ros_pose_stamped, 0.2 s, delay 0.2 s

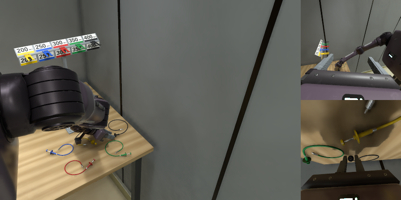R 575 -431 22, 17 -69 -70, 97 24 0, 23. L 457 115 613, -10 -98 -17, -99 10 3, 110. Base. Camera -333 -239 875, 76 -33 -57, -37 -93 5
right_pose: {position: {x: 0.5747, y: -0.4310, z: 0.0224}, orientation: {x: 0.567, y: 0.729, z: -0.238, w: 0.303}}
right_gripper: {position: 0.0227}
left_pose: {position: {x: 0.4572, y: 0.1152, z: 0.6129}, orientation: {x: 0.521, y: -0.562, z: 0.424, w: 0.483}}
left_gripper: {position: 0.1100}
base: {forward: 0.0000, left: 0.0000, turn_left: 0.000}

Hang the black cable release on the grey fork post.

right_pose: {position: {x: 0.5739, y: -0.4318, z: 0.0210}, orientation: {x: 0.568, y: 0.729, z: -0.234, w: 0.303}}
right_gripper: {position: 0.0000}
left_pose: {position: {x: 0.4569, y: 0.1154, z: 0.6130}, orientation: {x: 0.521, y: -0.562, z: 0.424, w: 0.483}}
base: {forward: 0.0001, left: -0.0001, turn_left: 0.000}
